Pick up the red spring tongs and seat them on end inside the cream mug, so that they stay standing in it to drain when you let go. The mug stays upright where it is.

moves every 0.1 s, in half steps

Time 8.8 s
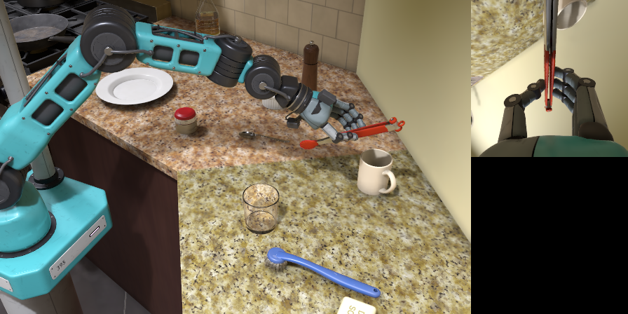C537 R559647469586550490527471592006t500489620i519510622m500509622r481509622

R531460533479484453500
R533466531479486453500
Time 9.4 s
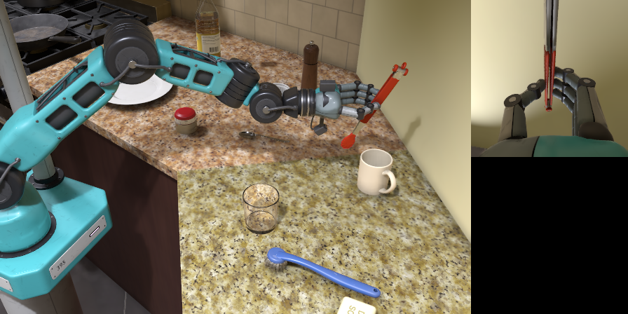C537 R570637479600500496504487599006t500489620i519510622m500509622r481509622

R531488533477498453500
R526492527475502461500
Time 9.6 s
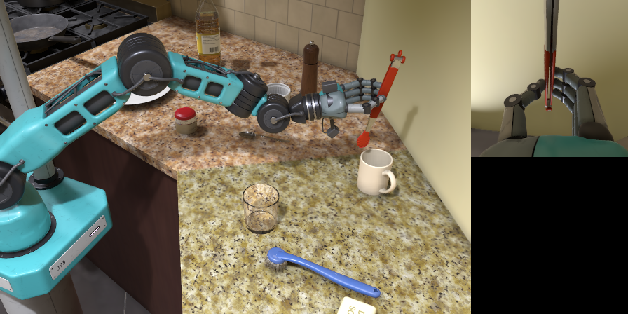C537 R574636484598479497502497600006t500489620i519510622m500509622r481509622

R521496522475504469500
R515498516480504481500i500487494
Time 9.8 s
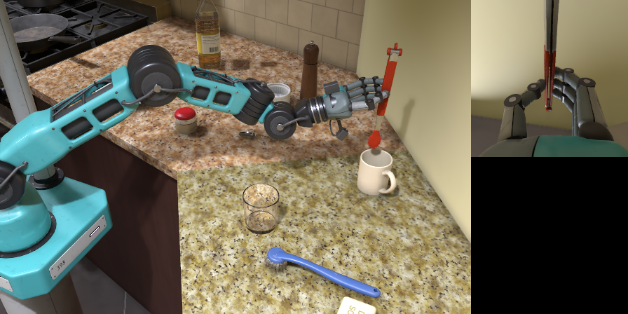C537 R576635486595469498504507600006t500489620i519510622m500509622r481509622

R509498506488504491500
R505498505
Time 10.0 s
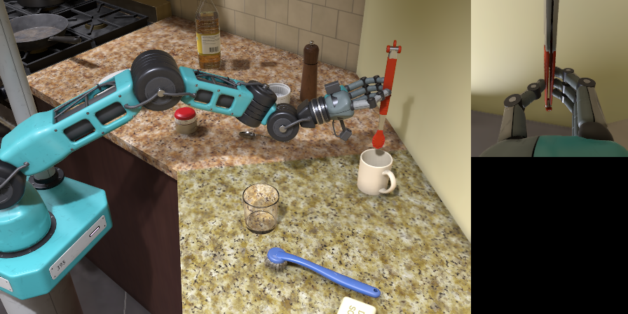C537 R577635487594466498505510599006t500489620i519510622m500509622r481509622

R502500500499500498500
hold
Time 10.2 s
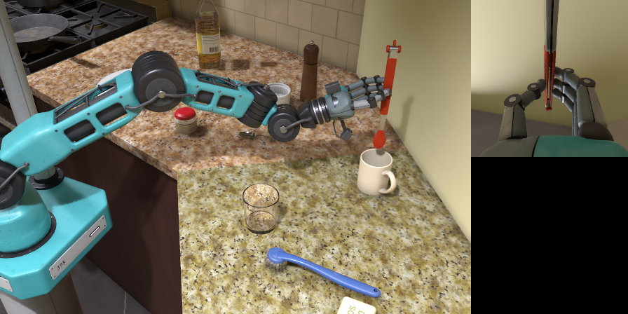C537 R577635487594466498505510599006t500489620i519510622m500509622r481509622

hold
R502512500
